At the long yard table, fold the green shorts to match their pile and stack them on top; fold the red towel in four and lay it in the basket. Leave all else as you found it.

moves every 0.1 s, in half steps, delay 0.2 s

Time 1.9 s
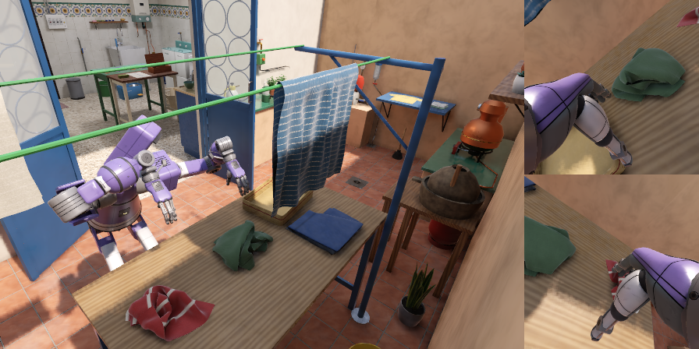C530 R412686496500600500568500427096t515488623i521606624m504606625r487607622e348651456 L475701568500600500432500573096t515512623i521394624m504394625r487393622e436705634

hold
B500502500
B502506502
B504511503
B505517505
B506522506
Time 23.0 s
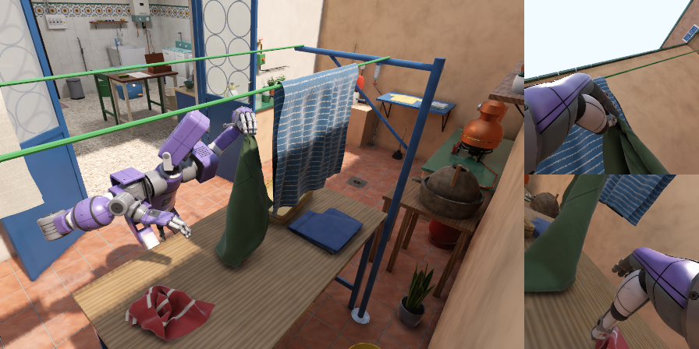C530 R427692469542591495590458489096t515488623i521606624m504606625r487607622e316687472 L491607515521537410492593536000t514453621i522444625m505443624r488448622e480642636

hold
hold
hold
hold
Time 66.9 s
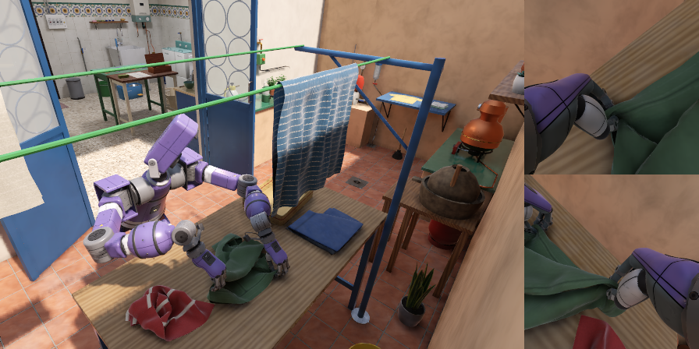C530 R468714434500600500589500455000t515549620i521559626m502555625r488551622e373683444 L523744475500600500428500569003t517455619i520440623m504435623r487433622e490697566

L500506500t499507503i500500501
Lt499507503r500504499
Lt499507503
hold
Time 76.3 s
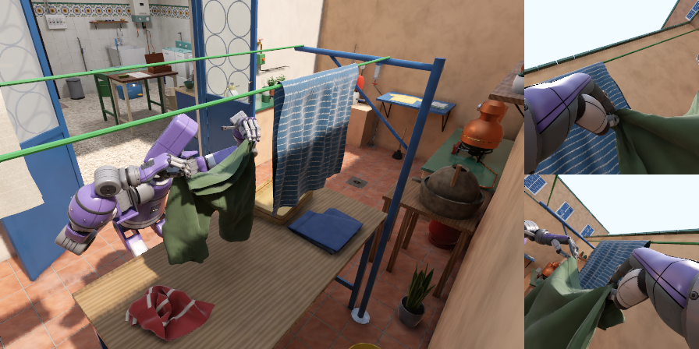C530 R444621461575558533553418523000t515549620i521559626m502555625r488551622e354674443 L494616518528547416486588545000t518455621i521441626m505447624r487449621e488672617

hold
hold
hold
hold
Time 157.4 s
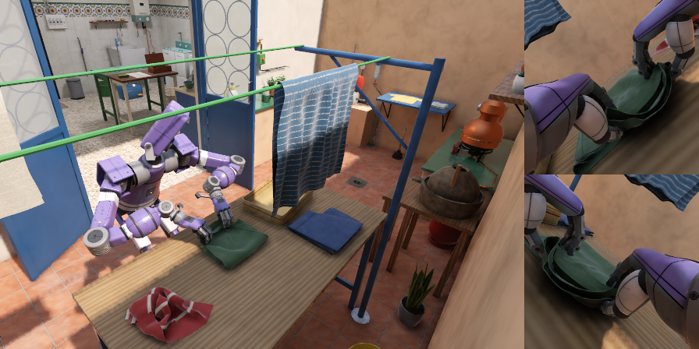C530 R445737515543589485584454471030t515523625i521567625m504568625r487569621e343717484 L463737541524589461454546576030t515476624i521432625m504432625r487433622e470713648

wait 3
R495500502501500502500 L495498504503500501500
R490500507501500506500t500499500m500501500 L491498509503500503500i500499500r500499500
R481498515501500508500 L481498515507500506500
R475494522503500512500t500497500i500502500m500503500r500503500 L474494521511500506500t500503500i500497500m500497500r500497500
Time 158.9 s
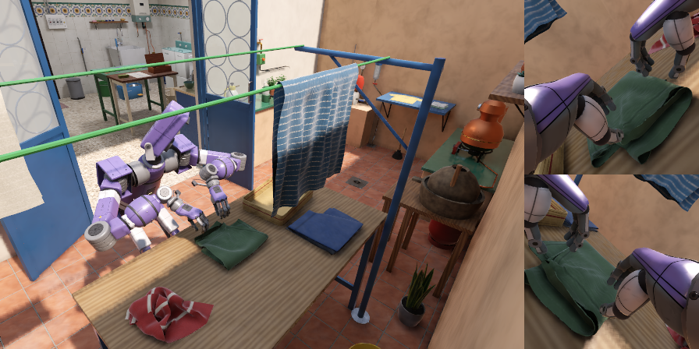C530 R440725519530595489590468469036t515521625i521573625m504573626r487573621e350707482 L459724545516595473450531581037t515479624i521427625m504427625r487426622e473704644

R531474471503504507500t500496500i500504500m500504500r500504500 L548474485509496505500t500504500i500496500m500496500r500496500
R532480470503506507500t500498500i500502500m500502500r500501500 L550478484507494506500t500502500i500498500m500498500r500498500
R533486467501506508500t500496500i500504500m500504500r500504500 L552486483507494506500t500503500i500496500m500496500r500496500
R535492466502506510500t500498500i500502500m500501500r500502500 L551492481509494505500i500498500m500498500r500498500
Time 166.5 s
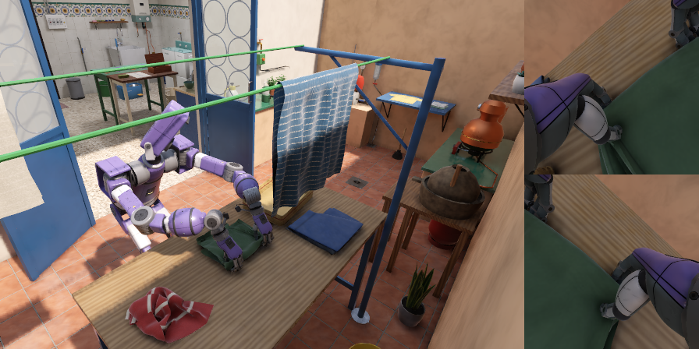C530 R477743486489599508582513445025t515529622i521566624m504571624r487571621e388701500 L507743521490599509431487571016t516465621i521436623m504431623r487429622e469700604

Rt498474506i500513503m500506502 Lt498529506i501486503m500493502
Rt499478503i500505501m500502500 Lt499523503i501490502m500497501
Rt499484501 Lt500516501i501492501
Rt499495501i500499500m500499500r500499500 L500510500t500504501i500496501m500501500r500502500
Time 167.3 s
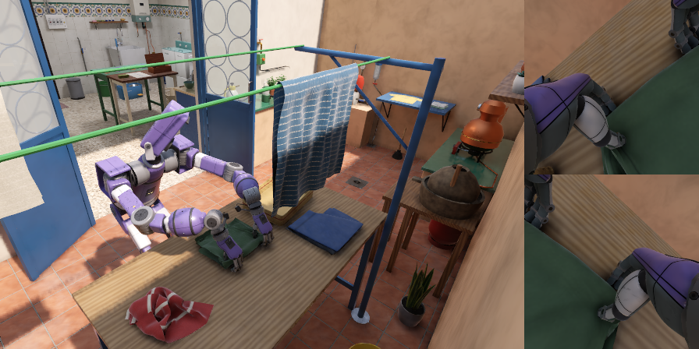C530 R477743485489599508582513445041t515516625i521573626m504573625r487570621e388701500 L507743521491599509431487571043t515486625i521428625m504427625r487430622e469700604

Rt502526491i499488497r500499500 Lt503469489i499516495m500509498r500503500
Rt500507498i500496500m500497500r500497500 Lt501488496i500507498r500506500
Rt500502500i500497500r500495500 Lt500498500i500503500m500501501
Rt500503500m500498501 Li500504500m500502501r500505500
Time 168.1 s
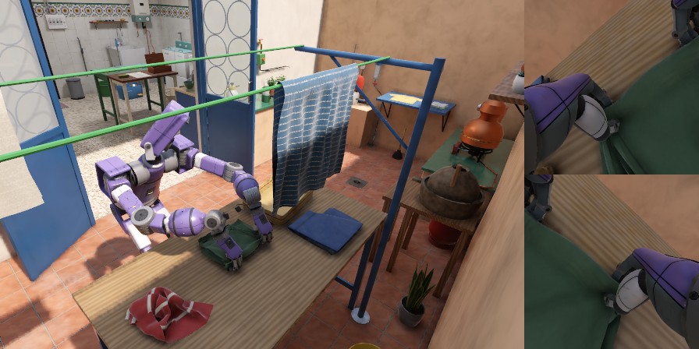C530 R477743486489599508583513445006t516540621i521560623m504563624r487563622e388702500 L507743521490599509431487571007t516461621i520440624m504437624r487438622e469700604

Rt503528485i499481492 Lt503472485i499520492m501510496r500503500
R499508498i499480492m500492497r501497500 Lt504471485r500504500
R499510498t504528485i499479492m500491497r501496499 L503510501i501521491m500510496
Rt504529485 L503508501t504471484i502522491r500504500
Rt504529484m500491496r500496499 Lt504470484m500510496
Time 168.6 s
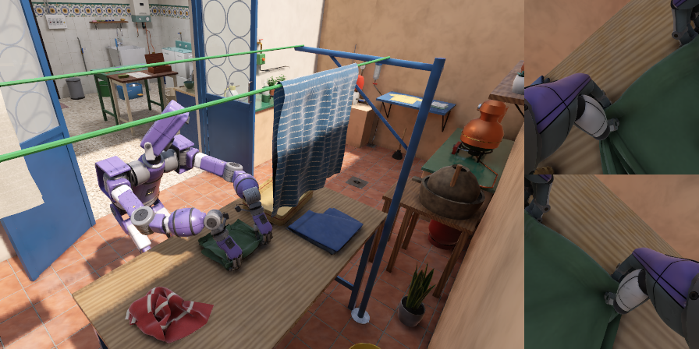C530 R477743486489599508583513445004t516542621i520560624m504561623r487561622e388702500 L507743521490599509431487571005t516460621i518440624m505440624r487440622e469700604

Rt503530484i497478491m500490496
R500510500r500496499
Ri497477490 Li504523490m501510496r500502499
R499510498t504531483i499476490m501489496r500496500 Lt505469483
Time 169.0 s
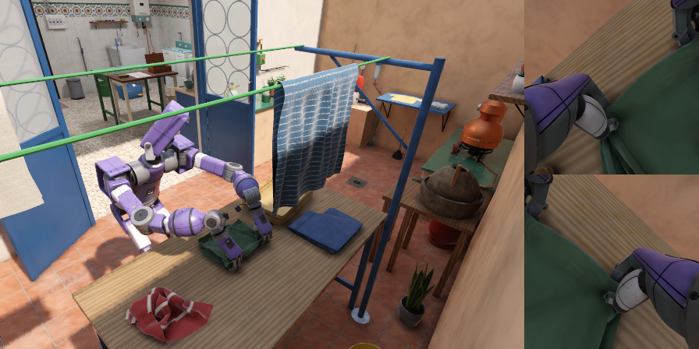C530 R477743485490599507583513445003t518542621i523560625m504560624r487559622e388702500 L507743521490599509431487571004t515459621i516440624m504441624r487443622e469700604

Lm501511496
L500510500i501524490r501502499
Ri496476490m501489495r500496499 L500510500
Rt502532482 Lr500503500
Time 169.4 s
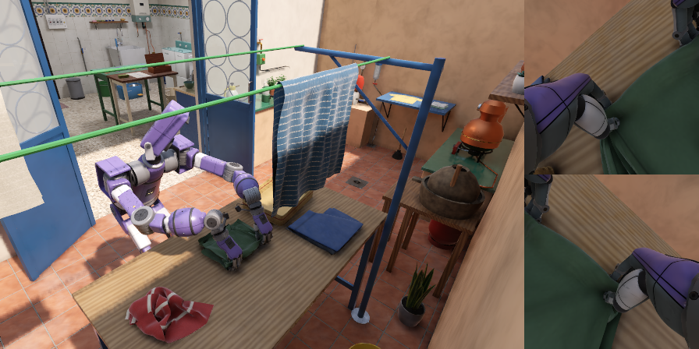C530 R478743485489599507583513445003t518542622i523560625m503560625r487558623e388701500 L507743521490599509431487571004t517459621i519440625m504441624r487444622e469700604

Rm501488495 Lt503468482i498524489m500512495
R498510501t502533481i494476489r501496499
hold
Rt502534481 Li500525489
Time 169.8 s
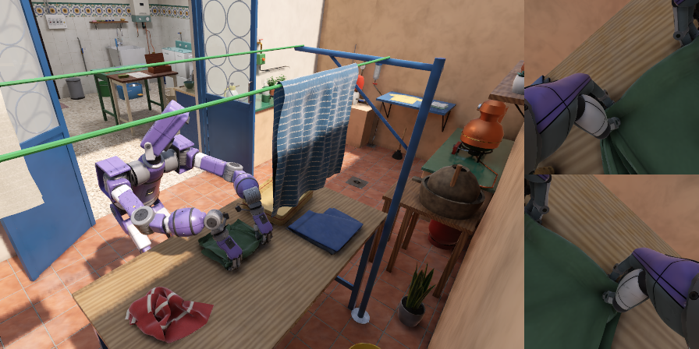C530 R478743485489599507583513445003t519541622i526559626m504559625r487557623e388701500 L507743521491599509431487571004t518460622i522441625m505441625r487445622e469700604

hold
hold
R498506501500500500500i496474488m501488494r500496499 L498506501499500498500t503467482r501502499
R496498502499500498500 L498498501498500496500
R495482502495500494500 L497482503494500492500
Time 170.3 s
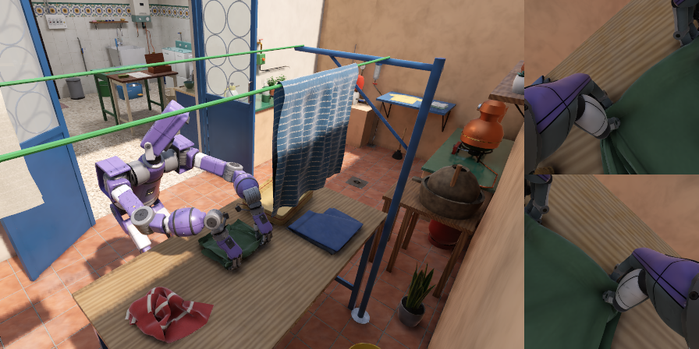C530 R478743485490599507583513445003t519542622i524560626m504559625r487556623e388701500 L507743521491599509431487571004t518460622i521441625m504442625r487445622e469700604

R491464504490498487500i499473488 L492462506488502488500m500512495
R488446508486496480500 L489446509484504485500i499526488
R484438509486496478500 L487438510481504482500t503467481m500513494
R483434510486498478500t502533481 L483432512480504480500r500502500
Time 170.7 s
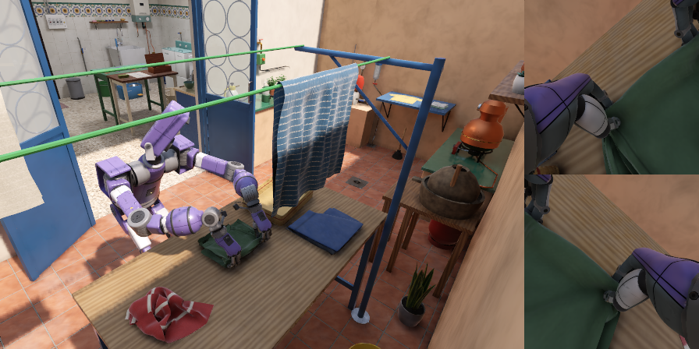C530 R477739486495600503584506445002t518543622i520561626m505558625r487554623e384702497 L506739521496600504431495572004t518459622i521440626m504441625r488446622e471700609

R482434513486498478500 L482434515481504482500
R478436514486496480500e462486475 L481436515482504484500e509486544
R475438513488496479500 L476438515482504484500e507484545
R472438515489496481500 L473440517482504484500
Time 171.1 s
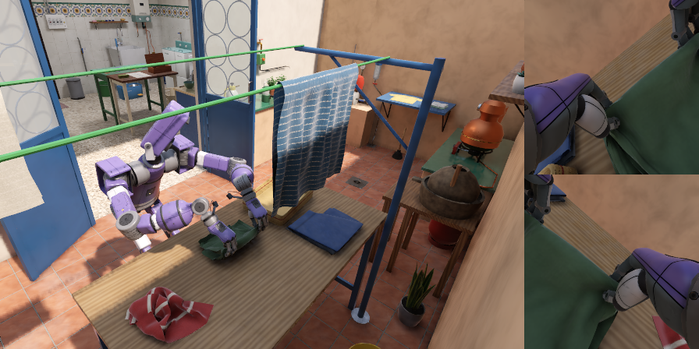C530 R474725488512599492584486448002t519543622i522561626m505558625r487554623e376701491 L504725523510599490433514573003t517459622i519440626m503442625r487447622e474699619

R471440518489496481500 L471440518483504486500
R468442517489496481500 L469442519483504488500
R466444518490496483500 L469442519483504488500
R464446518490496483500 L466444518483504488500
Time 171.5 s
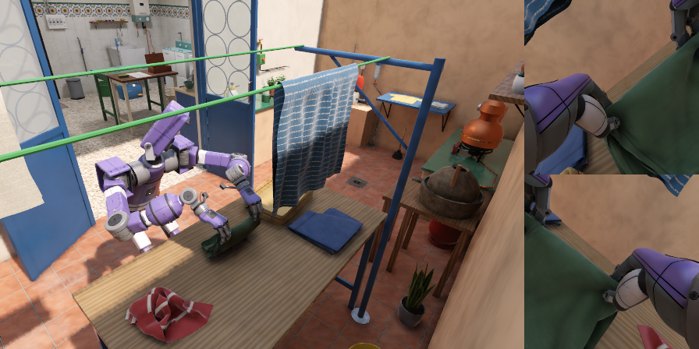C530 R468710491529594483582466453001t519543622i522561626m505558625r487554623e366698485 L498710527522594475439534572003t517459622i519440626m503442625r487447622e475696630

R466446518490496483500 L464446518485502487500
R464444517492496482500m500488494 L464446518485502487500
R464444517493496484500e469484490 L466444518483504488500
R462446517491498484500e469482490 L464444518484504490500
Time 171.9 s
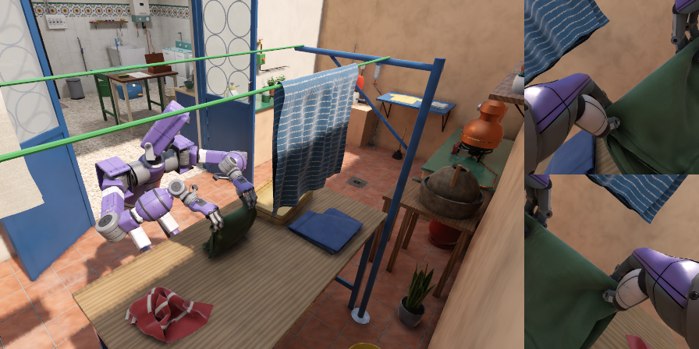C530 R462699494540589478578454458001t519543622i522561627m505558625r487554623e360697483 L491699530529589464444546569003t517459622i519440626m503442625r487447622e475695634

R462446517491498484500e469484490 L463446519486502489500
R462446517493498484500 L462448517486502489500e499484513
R461446516493498484500 L461446516486502489500e500482509
R458446515493498484500 L459448516486502489500e500484511
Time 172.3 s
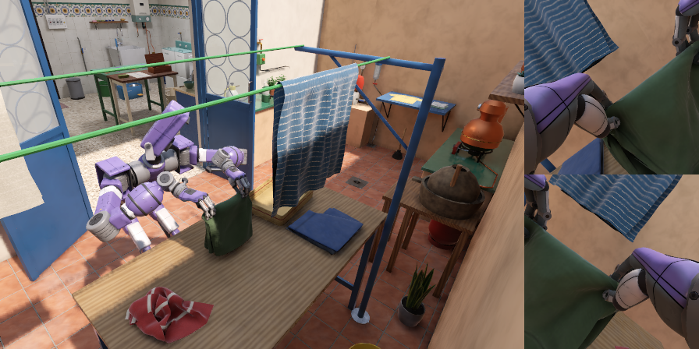C530 R454687498552581473572442463001t519543622i522561627m504558625r487554623e354694481 L484687534536581454450558564003t517459622i519440626m503442625r487447622e475693638

R456450515492498486500 L457450517487502491500
R459452516494498487500 L461452516488502492500
R465460514495498489500 L465458514490502492500
R474470510496498491500 L474470510493502494500
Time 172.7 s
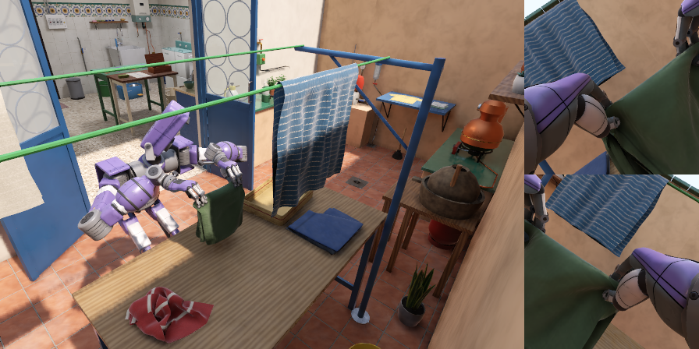C530 R444674501562572469565431468001t519544622i522562627m504558625r487554623e346691480 L474674537542572445457570557002t517458622i519440626m503442625r487447622e475689640

R483480506 L484482507495500498500
R493490503499500498500 L491492504497500499500
L498496501
R500500500
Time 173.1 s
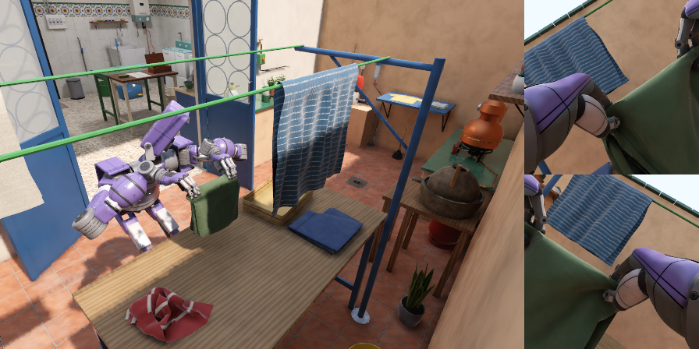C530 R440669503566568468561427470001t519544622i522562627m504558625r487554623e344690479 L470669539544568441460574554002t518458622i519440626m503442625r487447622e475687639

hold
hold
hold
hold
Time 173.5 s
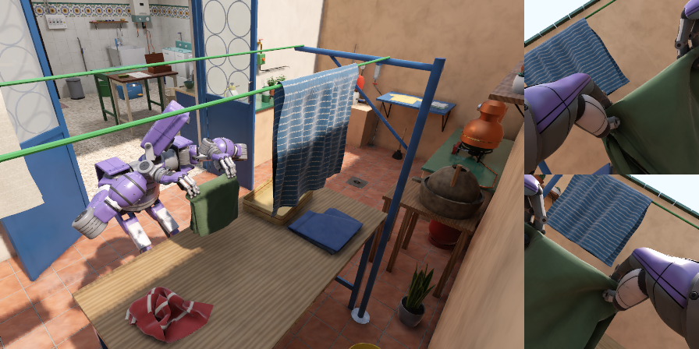C530 R439668503566568468561427470001t519544622i522562627m504558625r487554623e344689479 L469668539544568441460574554002t518458622i519440626m503442625r487447622e475687639

hold
hold
hold
hold
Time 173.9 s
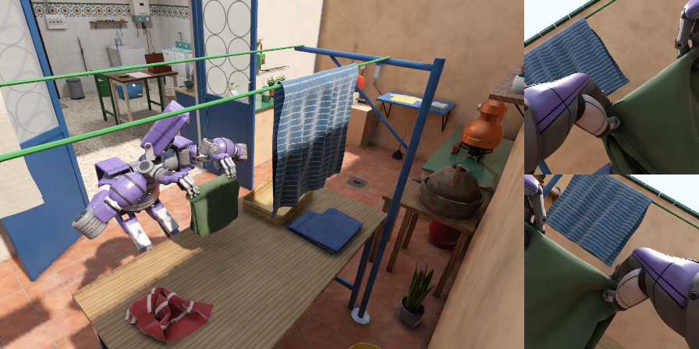C530 R439668503566568468561427470001t519544622i522562627m504558625r487554623e344689479 L469668539544568441460574554002t518458622i519440626m503442625r487447622e475687639

hold
hold
hold
hold
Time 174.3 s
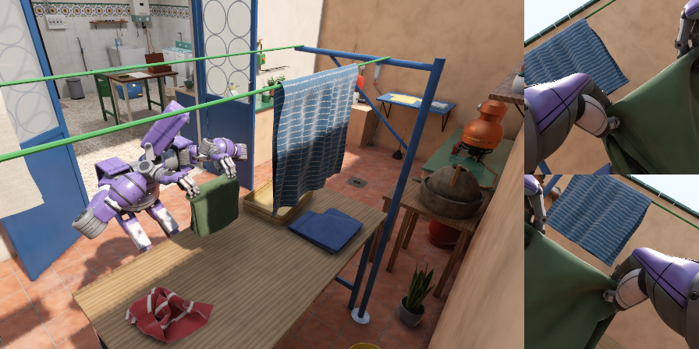C530 R439668503566568468561427470001t519544622i522562627m504558625r487554623e344689479 L469668539544568441460574554002t518458622i519440626m503442625r487447622e475687639

hold
hold
hold
hold
hold
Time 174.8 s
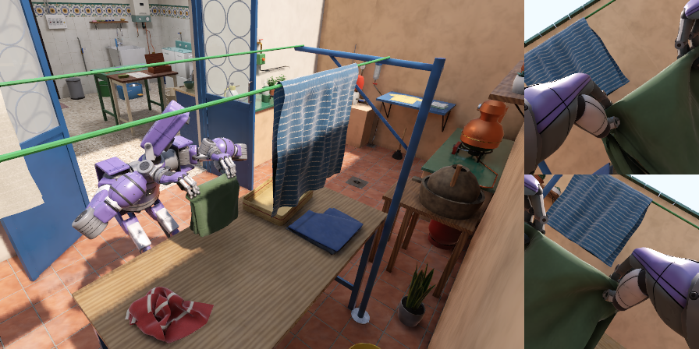C530 R439668503566568468561427470001t519544622i522562627m504558625r487554623e344689479 L469668539544568441460574554002t518458622i519440626m503442625r487447622e475687639

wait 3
B501501500
B502503500
B504507500
B505510500
B507513500
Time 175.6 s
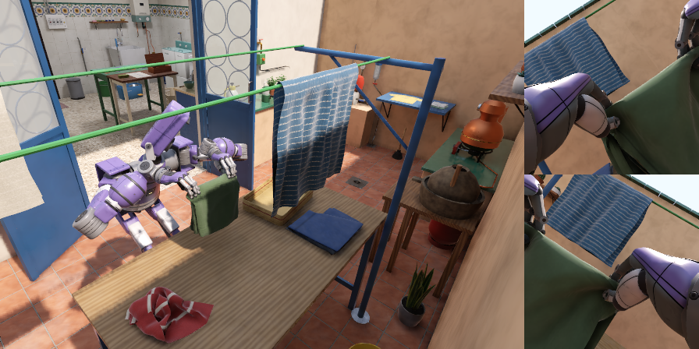C530 R440668503566568468561427470001t519544622i522562627m504558625r487554623e345689480 L470668539544568441460574554002t518458622i519440626m503442625r487447622e475687639

B508515500
B509518500
B511521500
B512523500
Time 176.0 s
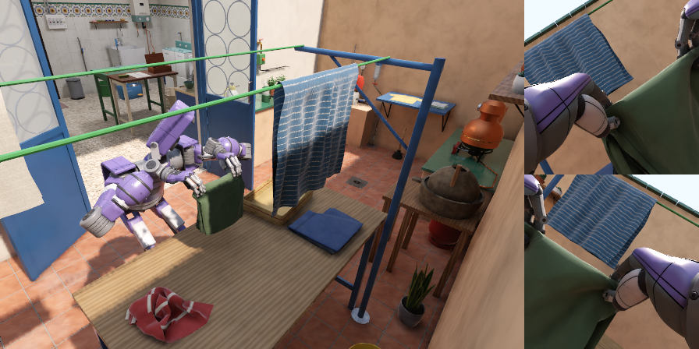C530 R446668506566568468561427470001t519544622i522562627m504558625r487554623e350689482 L476668542544568441460574554002t518458622i519440626m503442625r487447622e481687642

B513525500
B514528500
B516530500
B517532500
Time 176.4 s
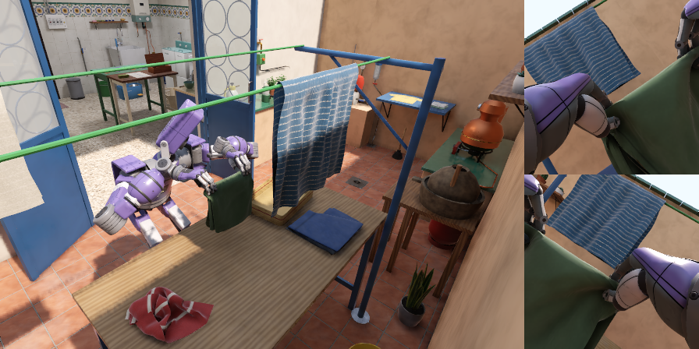C530 R457668510566568468561427470001t519544622i522562627m504558625r487554623e360690486 L487668546544568441460574554002t518458622i519440626m503442625r487447622e491687646

B518534500
B518535500
B519536500
B520538500
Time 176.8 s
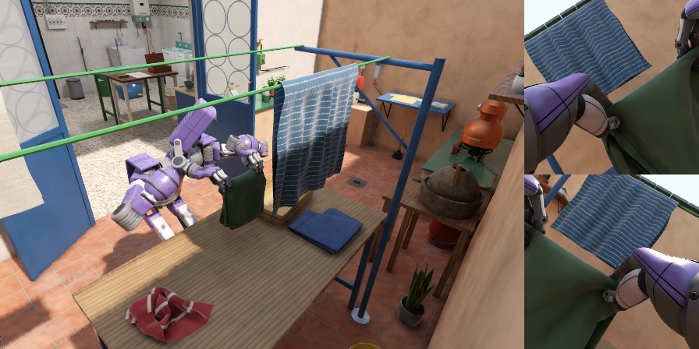C530 R472668517566568468561427470001t519544622i522562627m504558625r487554623e374690492 L502668552544568441460574554002t518458622i519440626m503442625r487447622e505687652

B521539500
B521539500
B520539500
R497498499499500498500 B521540500
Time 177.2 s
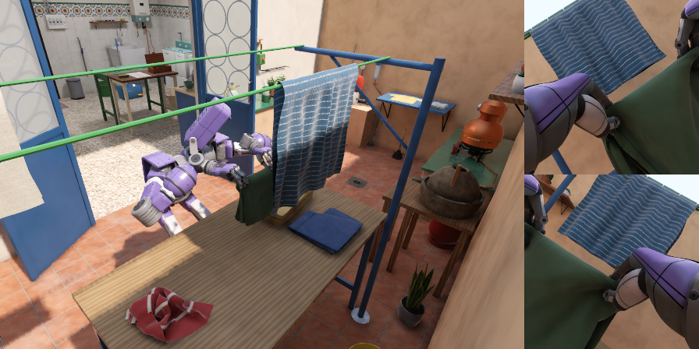C530 R491668525566568468561427470001t519544622i522562627m504558625r487554623e396690501 L521668561544568441460574554002t518458622i519440626m503442625r487447622e526687661

B521540500
B521540500
B521540500
R498500501 B520539500
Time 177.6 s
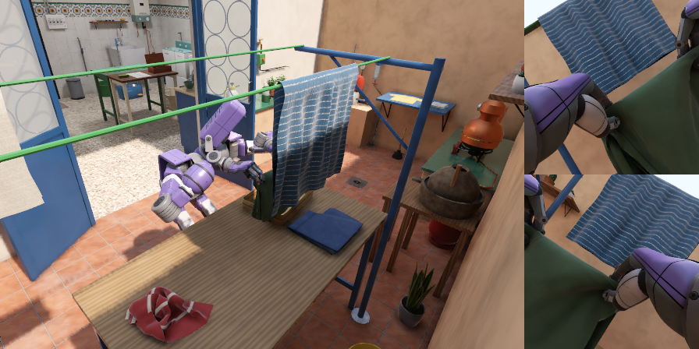C530 R507668531566567468561426471001t519544622i522562627m504558625r487554623e409690507 L537668567544568441460574554002t518458622i519440626m503442625r487447622e540687666

B520538500
B520537499
B519536499
B518535500
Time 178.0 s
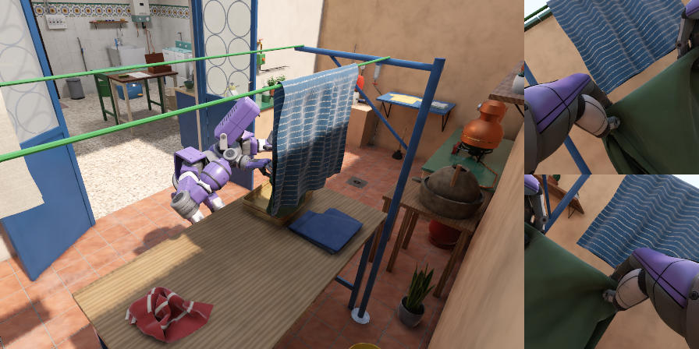C530 R526668540566567468561426471001t519544622i522562627m504558625r487554623e430690516 L556668575544568441460574554002t518458622i519440626m503442625r487447622e561687675

B517532501
B516530500
B515528500
B514527500
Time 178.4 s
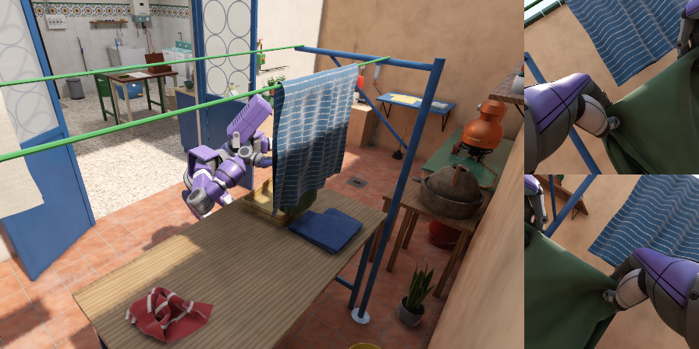C530 R539668545566567468561426471001t519544622i522562627m504558625r487554623e442690521 L569668581544568441460574554002t518458622i519440626m503442625r487447622e573687680

B512524500
B511522500
B510519500
B509516500
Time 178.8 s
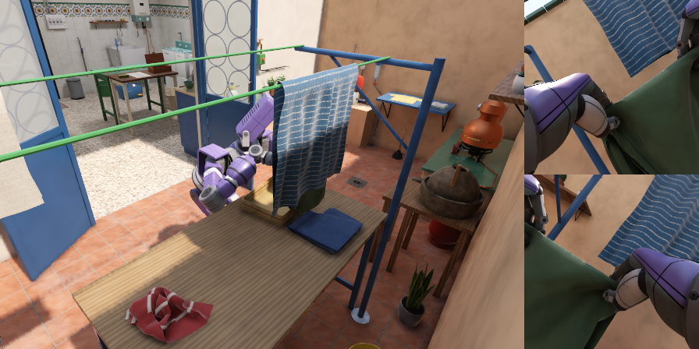C530 R551668550566567468561426471001t519544622i522562627m504558625r487554623e454690526 L581668586544568441460574554002t518458622i519440626m503442625r487447622e585687685

B507513500
B505510500
B504507500
B503505500
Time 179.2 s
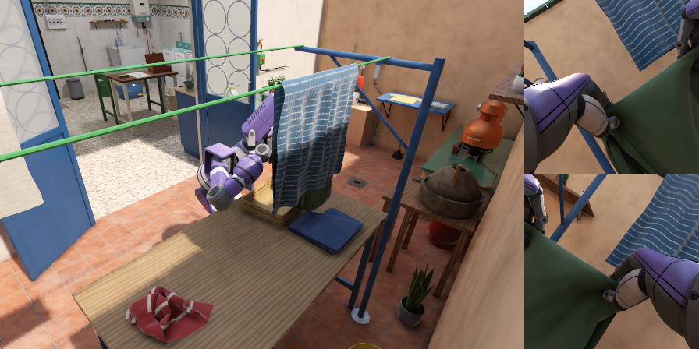C530 R558668553566567468561426471001t519544622i522562627m504558625r487554623e461690529 L588668589544568441460574554002t518458622i519440626m503442625r487447622e592687688

hold
hold
hold
hold
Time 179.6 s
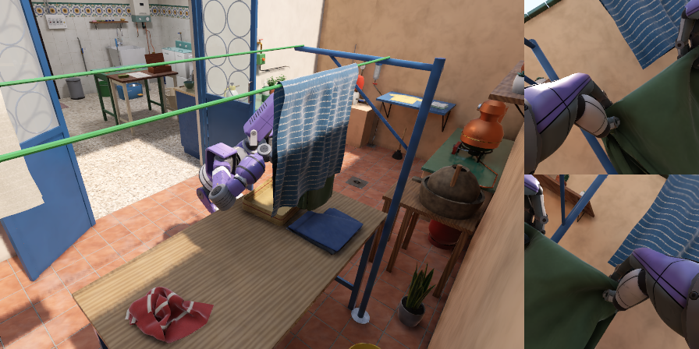C530 R560668553566567468561426471001t519544622i522562627m504558625r487554623e464690530 L590668589544568441460574554002t518458622i519440626m503442625r487447622e595687689

hold
hold
hold
hold
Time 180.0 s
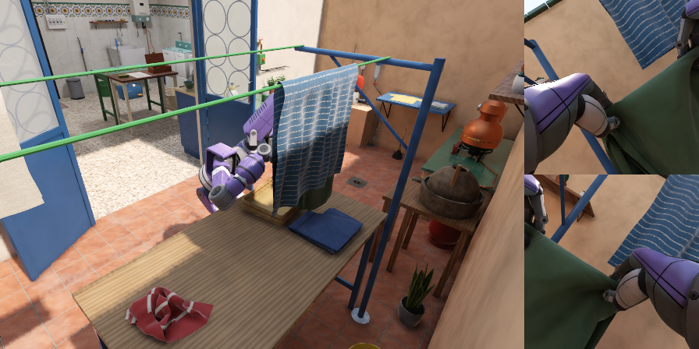C530 R559668553566567468561426471001t519544622i522562627m504558625r487554623e464690530 L589668589544568441460574554002t518458622i519440626m503442625r487447622e595687689

hold
hold
hold
hold
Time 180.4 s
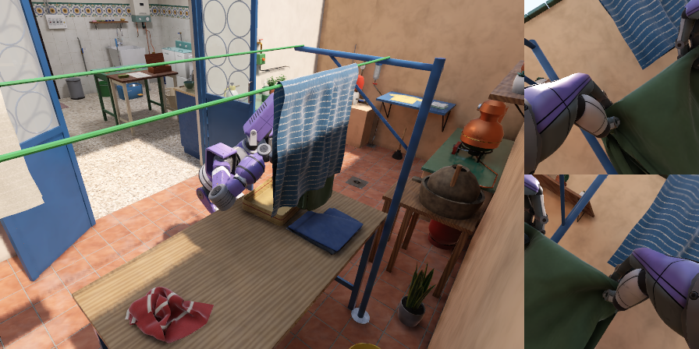C530 R559668553566567468561426471001t519544622i522562627m504558625r487554623e464690530 L589668589544568441460574554002t518458622i519440626m503442625r487447622e595687689

hold
hold
hold
hold
hold
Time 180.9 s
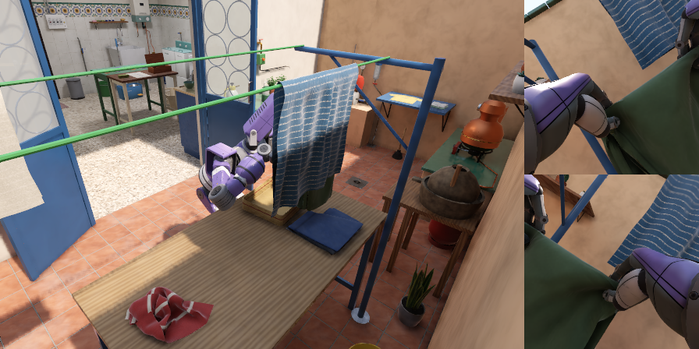C530 R559668553566567468561426471001t519544622i522562627m504558625r487554623e464690530 L589668589544568441460574554002t518458622i519440626m503442625r487447622e595687689

hold
R496502500 L496502500
R491506500 L489506500
R482510499 L482512499
R473516499500502500500 L476516500
R469522499501502502500 L469522499501498502500
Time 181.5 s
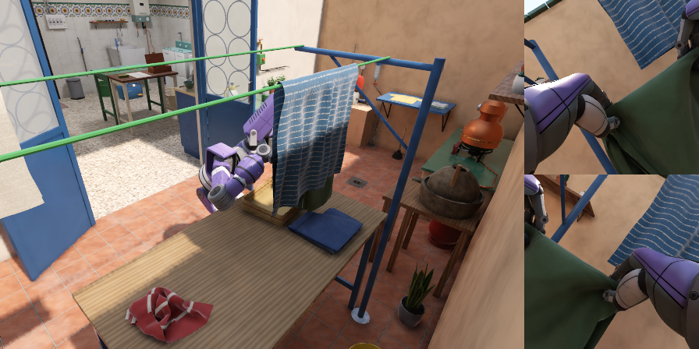C530 R558669553566567468561426471001t519544622i522562627m504558625r487554623e463690530 L588669589544567441460574554002t518458622i519440626m503442625r487447622e595687689

R468528497 L468528497
R472534495501500502500 L472536495503498501500
R478538495502500504500 L476538496
R489540496503502503500 L488540497503500501500
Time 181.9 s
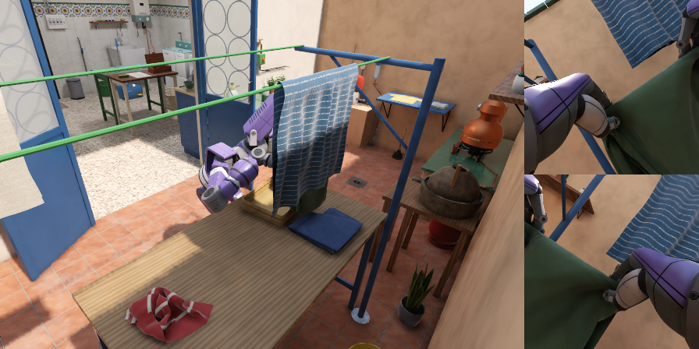C530 R552675553566568467561427470001t519544622i522562627m504558625r487554623e456692529 L582675589544568441459573554002t518458622i519440626m503442625r487447622e595689686

R498542496503502503500 L497542497503500503500e499514503
R506542493502500504500 L506542495503500503500
R509542491502500504500 L511542491
R514542487502500504500 L514542487503500503500
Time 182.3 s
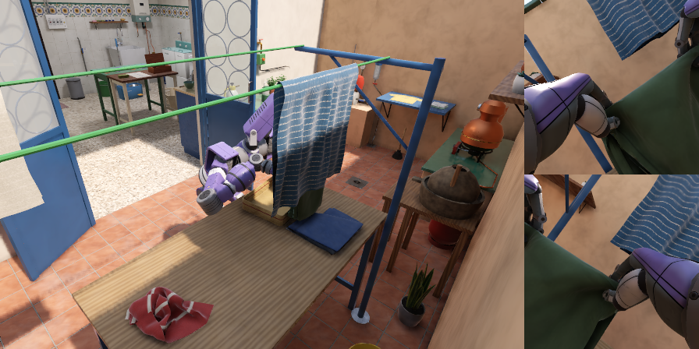C530 R550684552564570468562429468001t519544622i522562627m504558625r487554623e450696530 L580684588543570443458571556002t517458622i519440626m503442625r487447622e595692684

R518540485502500504500 L518540485
R519536485502500504500e500510500 L519536485503500503500
R523534483502500505500 L523534483503500503500
R524530480502500505500 L524532480504500505500
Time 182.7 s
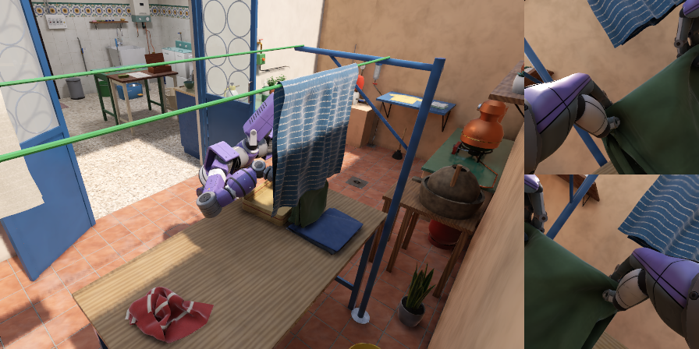C530 R553693549562572469565431467001t519544622i522562627m504558625r487554622e449701530 L583693585542572445457569557002t517458622i519440626m503442625r487447622e595697685

R527530477502500505500 L527528477504500505500e499506498
R527528477502500505500 L527528477506500504500
R527528477502500505500 L527526477
R528526479504500505500 L527526477503500503500
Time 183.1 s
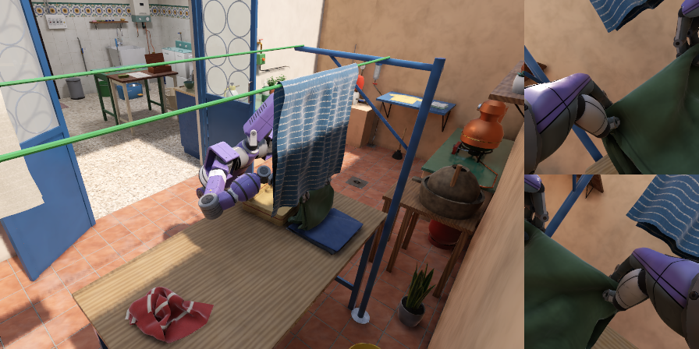C530 R558700545559575470567434466001t519544622i522562627m504558625r487554622e450703530 L588699581540575447454566560003t517458622i519440626m503442625r487447622e594701685

R529526476504500505500 L529526476504500505500
R529524476502500504500 L529524476504500505500i500527488
R529524476502500504500 L529524476503500503500
R529524476502500505500 L529524476503500503500t503467481
